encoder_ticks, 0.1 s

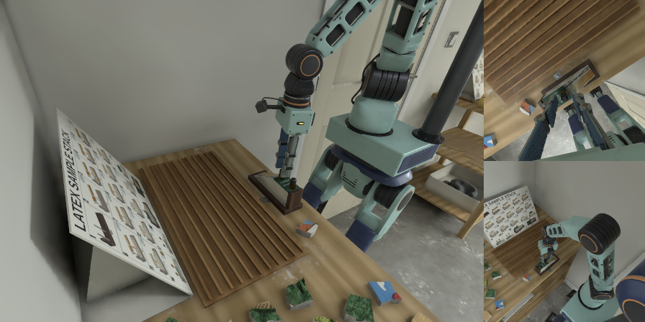R joints -43 17 -47 131 20 38 2, 379 0 114, 1 -1 -100, -35 -94 0, 34. Torso joints 398. Base. Camera 832 460 533, -47 -69 -55, -85 52 7
1563,2245,1517,3544,2278,2475,2066,34,398,0,0,2048

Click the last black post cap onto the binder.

1522,2184,1473,3523,2199,2534,2127,70,398,0,0,2048
